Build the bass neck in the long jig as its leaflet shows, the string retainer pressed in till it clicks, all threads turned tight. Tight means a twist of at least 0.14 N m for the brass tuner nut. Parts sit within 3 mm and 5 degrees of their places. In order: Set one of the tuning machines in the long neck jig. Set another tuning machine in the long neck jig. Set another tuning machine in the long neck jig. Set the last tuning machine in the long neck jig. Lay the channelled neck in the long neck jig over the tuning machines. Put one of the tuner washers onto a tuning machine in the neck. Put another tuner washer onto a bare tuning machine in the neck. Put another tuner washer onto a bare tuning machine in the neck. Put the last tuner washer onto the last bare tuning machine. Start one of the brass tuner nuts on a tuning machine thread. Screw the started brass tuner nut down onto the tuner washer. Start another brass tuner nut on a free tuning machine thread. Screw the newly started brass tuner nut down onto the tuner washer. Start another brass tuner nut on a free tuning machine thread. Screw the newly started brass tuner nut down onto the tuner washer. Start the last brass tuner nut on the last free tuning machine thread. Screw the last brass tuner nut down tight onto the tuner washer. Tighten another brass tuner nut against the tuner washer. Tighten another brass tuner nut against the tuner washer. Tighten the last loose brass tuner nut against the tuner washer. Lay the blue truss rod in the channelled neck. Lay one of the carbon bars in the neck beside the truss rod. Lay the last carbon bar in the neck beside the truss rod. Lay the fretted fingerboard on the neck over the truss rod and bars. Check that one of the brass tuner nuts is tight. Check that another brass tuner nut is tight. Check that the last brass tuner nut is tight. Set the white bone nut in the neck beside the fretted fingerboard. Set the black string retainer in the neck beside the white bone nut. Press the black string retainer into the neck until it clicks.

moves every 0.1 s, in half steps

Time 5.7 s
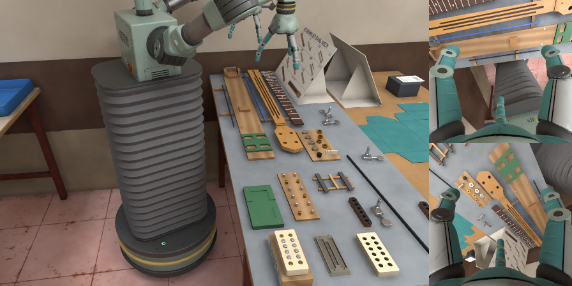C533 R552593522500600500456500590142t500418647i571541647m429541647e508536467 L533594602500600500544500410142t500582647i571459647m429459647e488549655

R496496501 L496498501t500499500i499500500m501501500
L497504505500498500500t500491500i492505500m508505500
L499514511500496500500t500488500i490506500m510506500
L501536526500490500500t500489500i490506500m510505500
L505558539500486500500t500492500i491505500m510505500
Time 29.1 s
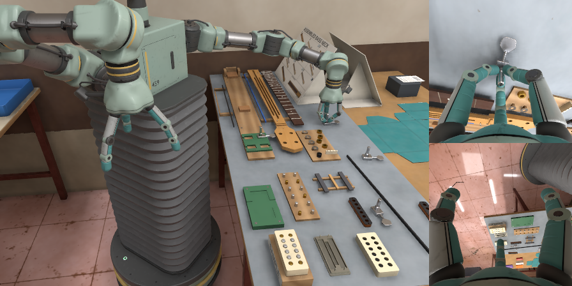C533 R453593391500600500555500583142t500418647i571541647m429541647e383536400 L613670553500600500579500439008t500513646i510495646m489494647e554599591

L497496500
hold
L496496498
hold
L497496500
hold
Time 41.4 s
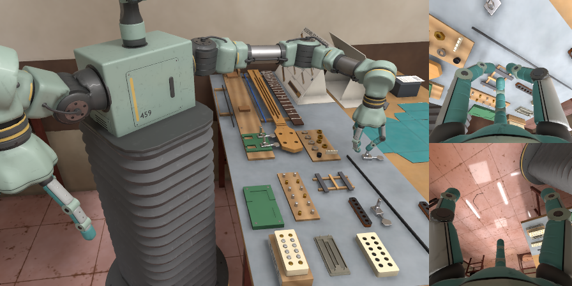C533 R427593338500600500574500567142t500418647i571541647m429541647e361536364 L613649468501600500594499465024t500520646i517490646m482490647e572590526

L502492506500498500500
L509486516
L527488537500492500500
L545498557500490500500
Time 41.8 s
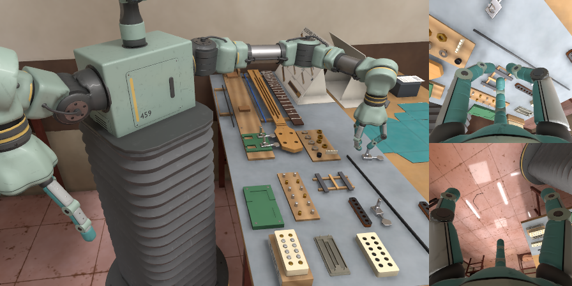C533 R427593338500600500574500567142t500418647i571541647m429541647e361536364 L615648470501600500594499466024t500520646i517490646m482490647e572589527

L562516576500484500500
L571532587500484500500
L566544581500484500500
L555548566500486500500
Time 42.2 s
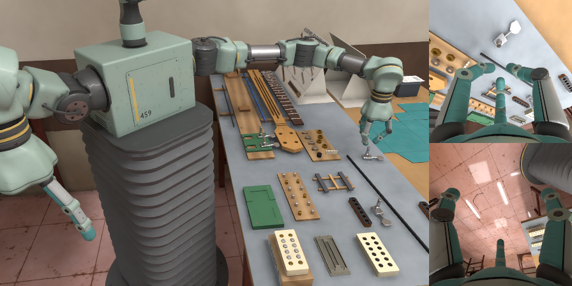C533 R427593338500600500574500567142t500418647i571541647m429541647e361536364 L627652484500600500597500475024t500520646i517490646m482490647e572590528

L533544540
L516534521
L501520507
hold
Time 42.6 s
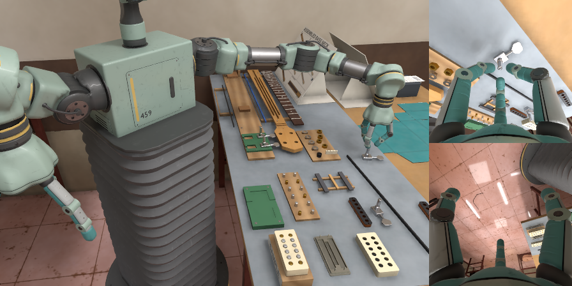C533 R427593338500600500574500567142t500418647i571541647m429541647e361536364 L631659489500600500598500479024t500520646i517490646m482490647e572593527

hold
L497496500
hold
L497498500
L497508500
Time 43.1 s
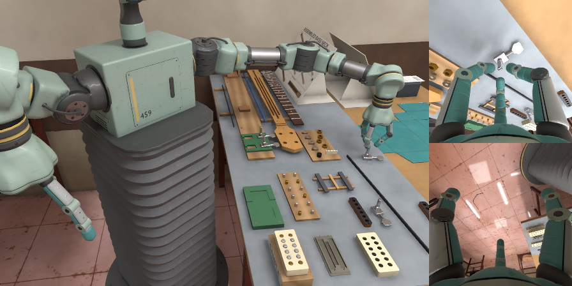C533 R427593338500600500574500567142t500418647i571541647m429541647e361536364 L631660489500600500598500479024t500520646i517490646m482490647e572593527

L496520501
L496536501497500500500
L498546501
L498544501
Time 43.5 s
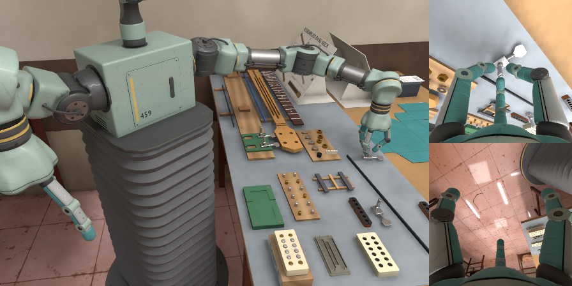C533 R427593338500600500574500567142t500418647i571541647m429541647e361536364 L631666489500600499598500478024t500520646i517490646m482490647e572596526

L498534501
hold
L497506500
hold
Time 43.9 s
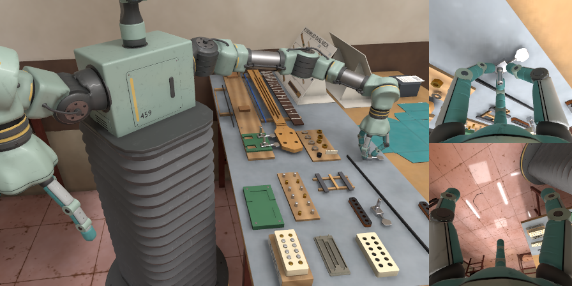C533 R427593338500600500574500567142t500418647i571541647m429541647e361536364 L631670489500600499598500478024t500520646i517490646m482490647e572598526

Lt500497500i497502500m503502500
Lt500496500i496502500m504502500
Lt500496500i496502500m504503500
Lt500496500i496502500m504503500
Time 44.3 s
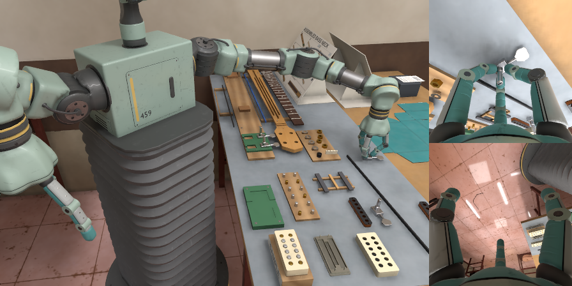C533 R427593338500600500574500567142t500418647i571541647m429541647e361536364 L631670489500600499598500479016t500516646i513492646m486492647e572598525

Lt500496500i496502500m504503500
Lt500496500i496503500m505502500
Lt500496500i500501500m501500500
Lt500497498i495503497m505503497
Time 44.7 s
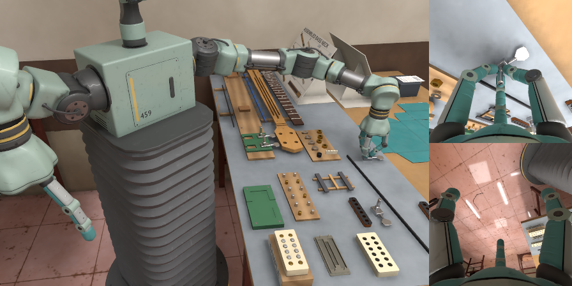C533 R427593338500600500574500567142t500418647i571541647m429541647e361536364 L631670489500600499598500479011t500513647i512493647m488493648e572598525

Lt500494496i489506493m510506493
Lt500491495i485508491m515508491
Li487507492m514507492
Lm513506493
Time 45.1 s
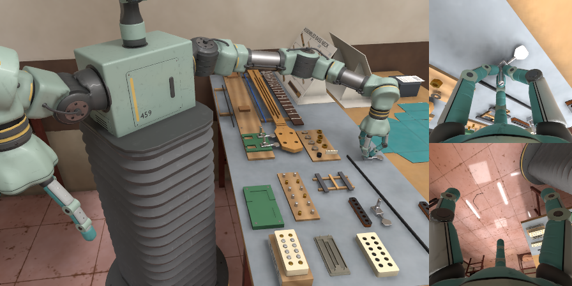C533 R427593338500600500574500567142t500418647i571541647m429541647e361536364 L631670489500600499598500479008t500512646i510494646m489495646e572598525

hold
Lt500491495i488507493
hold
hold
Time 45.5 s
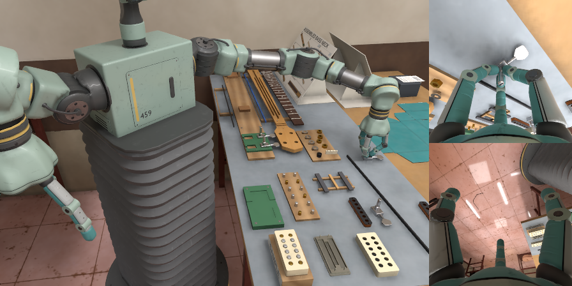C533 R427593338500600500574500567142t500418647i571541647m429541647e361536364 L631670489500600499598500479008t500512646i510494646m489495646e572598525

L496486501
L493476498500504500500
L475464487500522500500
L454458472499544498500
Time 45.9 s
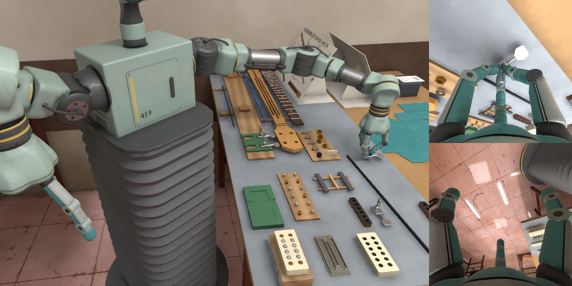C533 R427593338500600500574500567142t500418647i571541647m429541647e361536364 L629667488500600499596500472008t500512646i510494646m489495646e572597527

L425452451499574498500
L402452434499596498500
L389456425497612500500
L383460422496618498500
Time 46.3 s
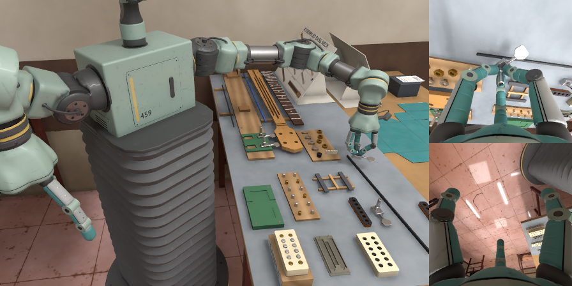C533 R427593338500600500574500567142t500418647i571541647m429541647e361536364 L613659477500600498567498426008t500512646i510494646m489495646e570593533

L382462420496622498500
L382464420496622498500
L380466419496620498500
L382466420496620498500
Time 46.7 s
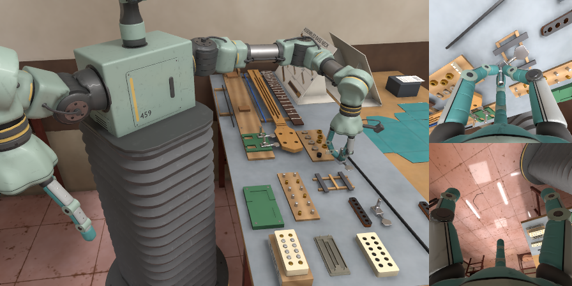C533 R427593338500600500574500567142t500418647i571541647m429541647e362536364 L593654463500600496501496400008t500512646i510494646m489495646e570590533

L382468420495620497500
L382468420495620497500
L382468420493620495500
L382470420493620495500
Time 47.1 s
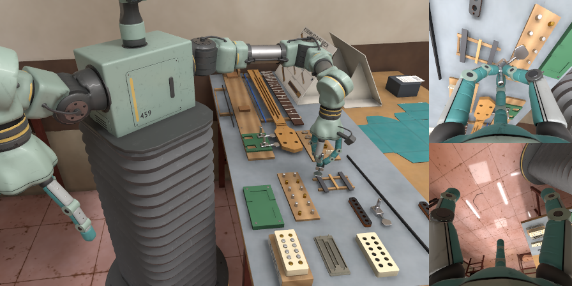C533 R427593338500600500574500567142t500418647i571541647m429541647e362536364 L573649449499600493435494424008t500512646i510494646m489495646e573589525

L383470422495620494500
L383472422495620494500
L383472422495620494500
L382472420493620492500
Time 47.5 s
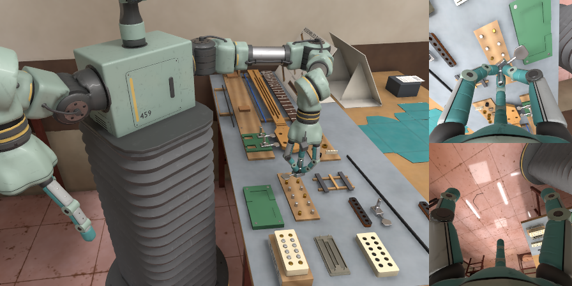C533 R427593338500600500574500567142t500418647i571541647m429541647e361536364 L553644435497600492401496486008t500512645i510494646m489495646e575587510

L383474422493620492500
L383476422493620492500
L383478422493620492500
L386480422492618491500
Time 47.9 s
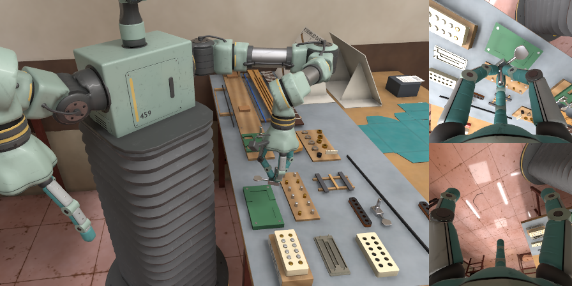C533 R427593338500600500574500567142t500418647i571541647m429541647e361536364 L536641423496599491411501546008t500512645i510494646m489495646e574582489

L394484428492608491500
L409490439493594492500
L432496456495570494500
L455500473497548497500
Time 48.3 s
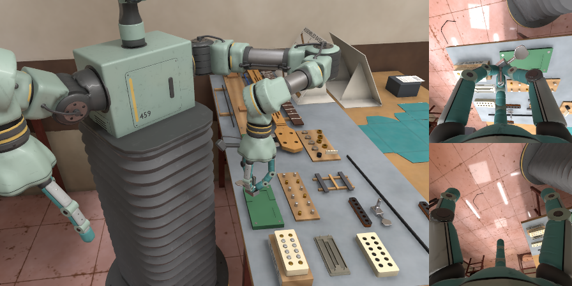C533 R427593338500600500574500567142t500418647i571541647m429541647e361536364 L518640411496599490455507589008t500512645i510494646m489495646e569578470

L477502489497526500500
hold
hold
hold
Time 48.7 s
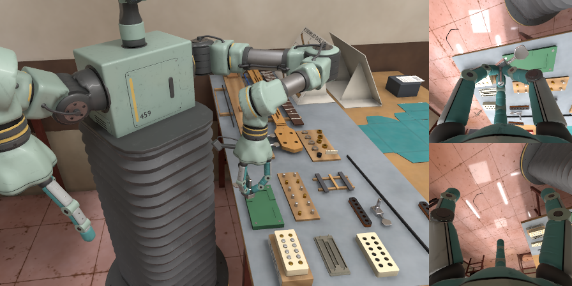C533 R427593338500600500574500567142t500418647i571541647m429541647e361536364 L516640410494599489463508592008t500512645i510494646m489495646e568577467

hold
hold
hold
hold
L501498504
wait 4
B500500504
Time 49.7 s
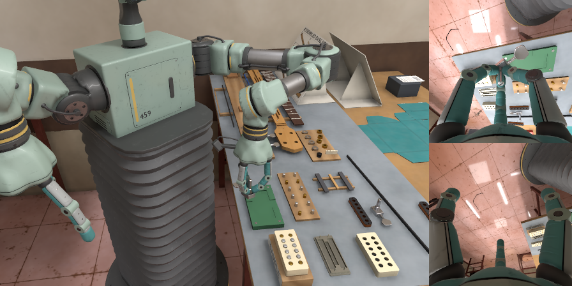C533 R427593338500600500574500567142t500418647i571541647m429541647e361536364 L516640410494599489462508592008t500512645i510494646m489495646e568578467

B500500512
L501496504 B500500522
B500500532
B500500540
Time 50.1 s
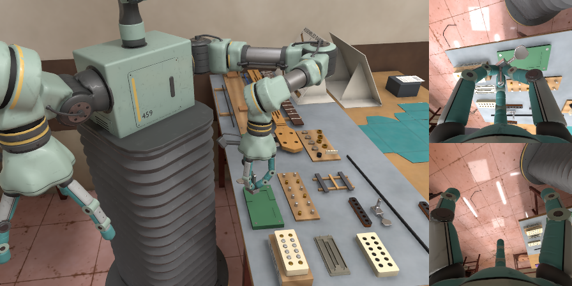C533 R436593338500600500569500572142t500418647i571541647m429541647e367536360 L520640415495599489456508590008t500512645i510494646m489495646e568577474

B501500549
B501500556
B501500564
B500500570
